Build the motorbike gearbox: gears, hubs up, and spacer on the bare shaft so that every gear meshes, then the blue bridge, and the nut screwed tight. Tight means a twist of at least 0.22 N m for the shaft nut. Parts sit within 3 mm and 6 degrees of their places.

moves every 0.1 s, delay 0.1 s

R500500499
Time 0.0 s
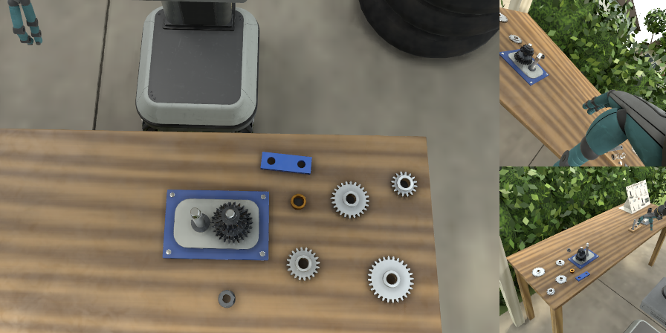C573 R414680368500600500497500400081t513490603i518589604m503590605e451639462

B503502500
B511508500
B523517500
B534525500
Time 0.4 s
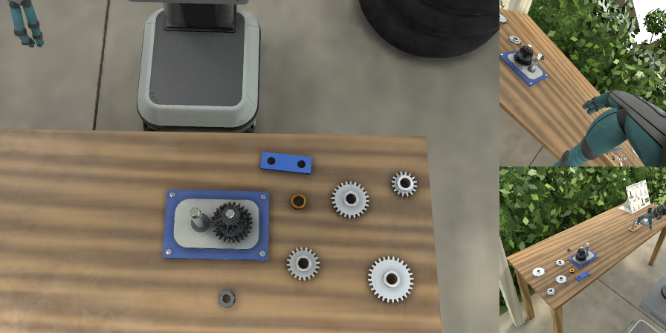C573 R416679364500600500497500400081t513490603i518589604m503590605e454639457

B542531500
R500500499 B548535501
B551537501
B551537500
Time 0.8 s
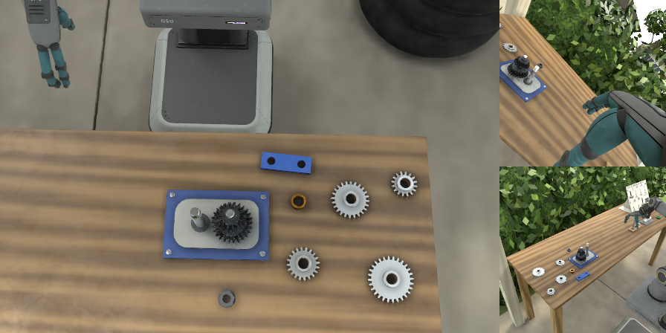C573 R430680344500600500497500400081t513490603i518589604m503590605e467639438

B548535500
B542530500
B534524500
B524517500
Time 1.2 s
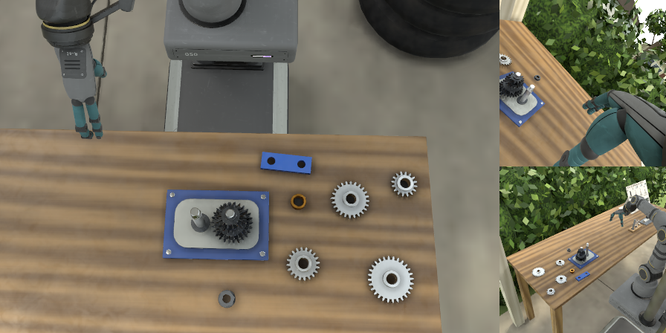C573 R443680326500600500497500400081t513490603i518589604m503590605e480639420

B512509500
hold
hold
hold
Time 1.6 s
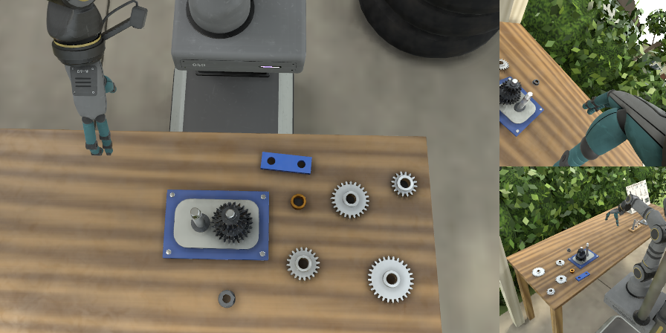C573 R445679323500600500497500400081t513490603i518589604m503590605e482639417

hold
hold
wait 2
Ri499500500m500492500
Ri497500500m500471494
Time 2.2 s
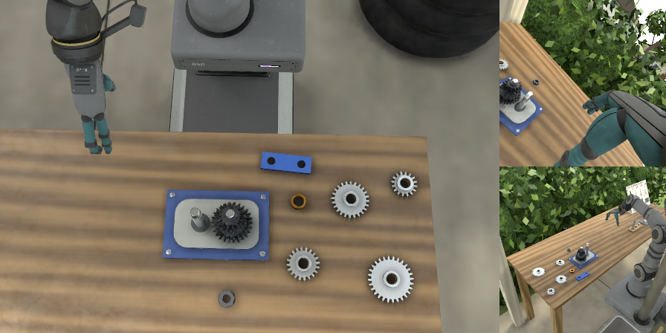C573 R445680323500600500497500400081t513490603i518589604m503588605e482639417

Ri496500500m501453476
Ri496500500m502457464
Rm502475466
hold
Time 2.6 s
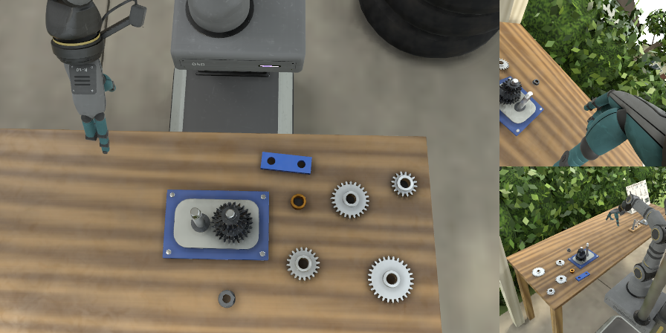C573 R445680323500600500497500400062t513490603i513588604m505539573e482639417

hold
Rm500499495
R503502499t500503501i500496501
R514507499t500509501i500490501
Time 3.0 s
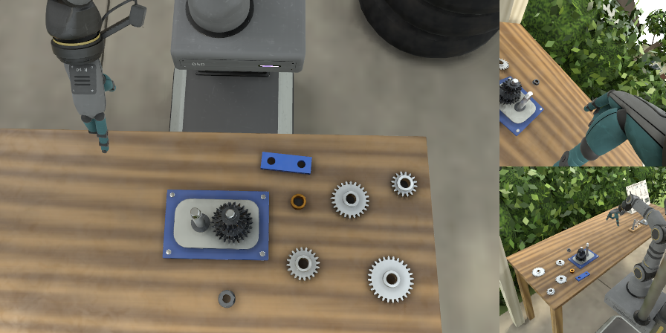C573 R445680323500600500497500400059t513490603i513587605m505536563e482639417

R527514499t500511501i500492501
R542521500t500506500i500498499
R552526500t500504500i500498499
R558529500t500505500i500496500
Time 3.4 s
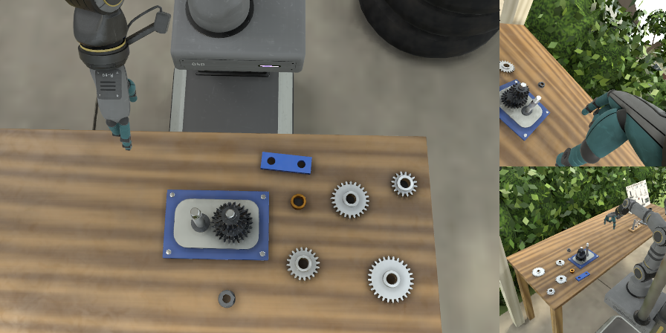C573 R457686323500600500497500400046t513499604i513579605m505536562e484640422

R559530499t500501500i500499500
R560530499t500501500i500499500
R559530499
R559530500
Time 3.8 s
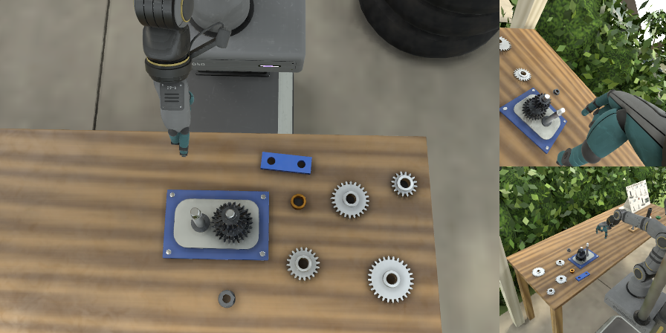C573 R477696323499600500497500400043t513501604i513576605m505536562e487641426

R559530500
R559530499500499499500
R559530499
R559530499
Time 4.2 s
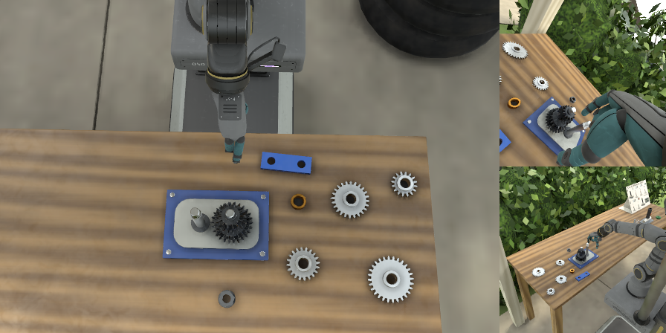C573 R497706323499600500498500400042t513502604i513576605m505536562e490641425

R559530500
R560530500
R557529500e507499474
R550526499e501498470
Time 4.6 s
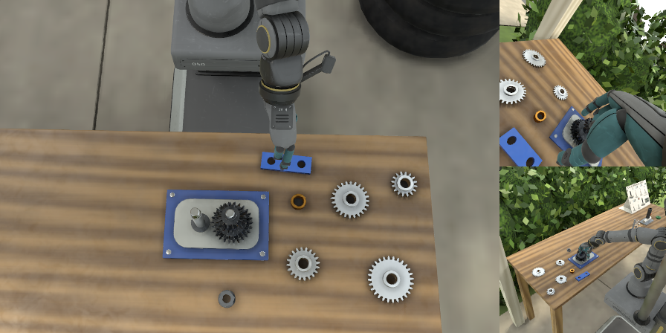C573 R517717324499600500498500400042t513502604i513576605m505536562e492640419

R543523500501499500500e487498462
R539519501501499499500e462500444
R544518499e455508427
R550520497498500498500e469518420
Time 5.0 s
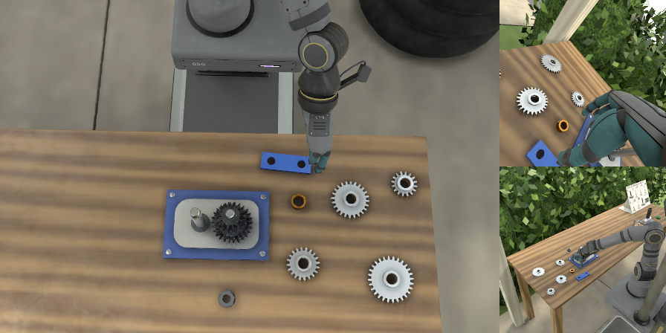C573 R532724324499600502498502400042t513502604i513576605m505536562e483640402

R556527497498500499500e496526424
R559531498e517530435
R559532500e530533445
R559531500
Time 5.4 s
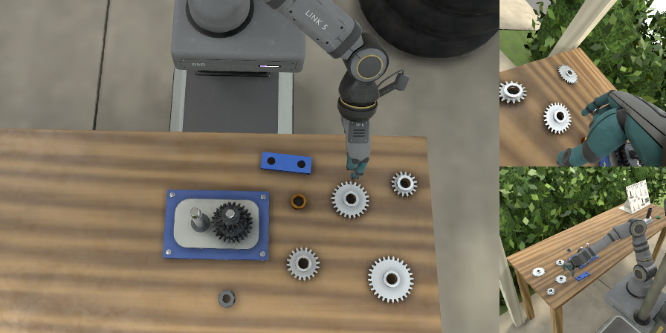C573 R551733324500600501498501400042t513502604i513576605m505536562e485650378

R558530500
R557529500
R549525500
R539520500
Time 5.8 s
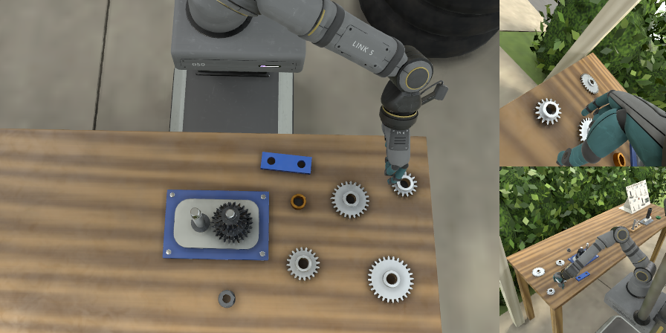C573 R571743324500600501498501400042t513502604i513576605m505536562e500662367

R523512499
R511505499
hold
hold
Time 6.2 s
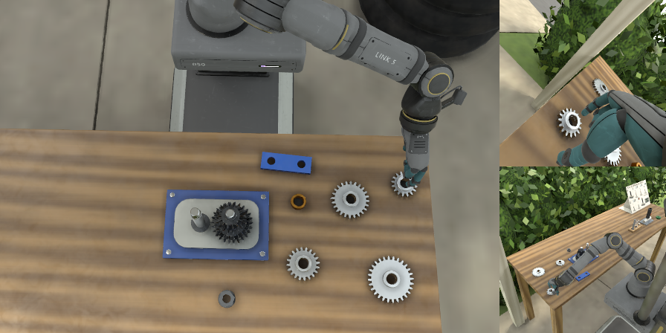C573 R577747324500600500498500400042t513502604i513576605m505536562e505667366

hold
hold
hold
R498498499
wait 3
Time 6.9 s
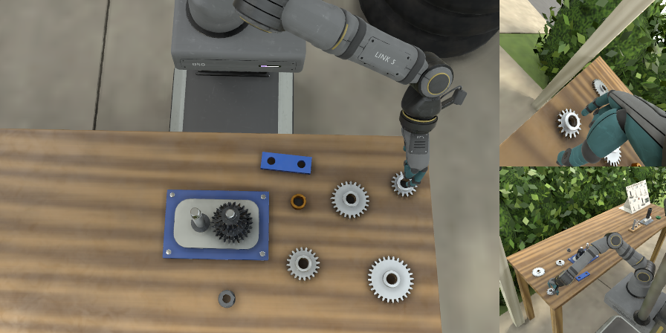C573 R577746324500600500498500400042t513502604i513576605m505536562e505666366

hold
R499504494500499500500
R499509488
R500514483e502514490
R500515482500499500500
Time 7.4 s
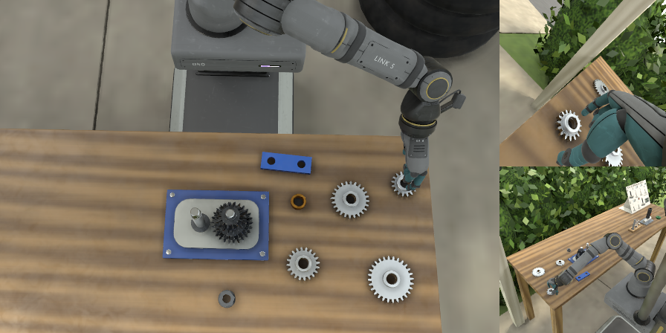C573 R577749321500600500499500400042t513502604i513576605m505536562e505668364

R499514486
R499513492
R499512496
R499511499t500502500i500497500
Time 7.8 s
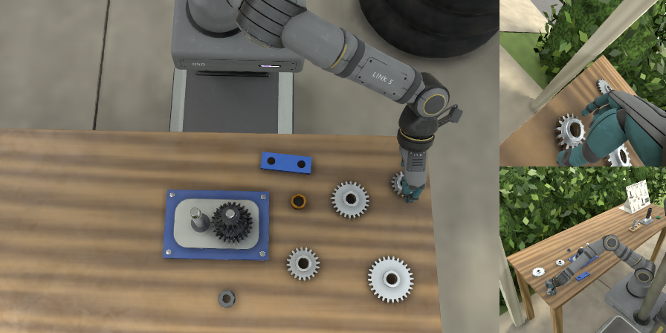C573 R577754317500600500500500400042t513502604i513576605m505536562e506672362

R499508500t500504500i500494500
R499504500t500504500
Rt500504500i500495500
Rt500504500i500495500
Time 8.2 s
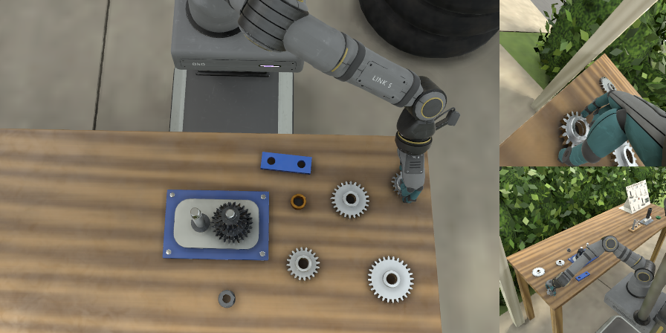C573 R577756317500600500500500400036t513505604i513572605m505536562e507673362

Rt500504500i500495500
Rt500504500i500495500
Rt500504500i500495500
Rt500504500i500495500
Rt500502500i500498500
Rt500507500i500492500m500500498
Rt500513499i501487499m500500497
Rt501515498i502484498
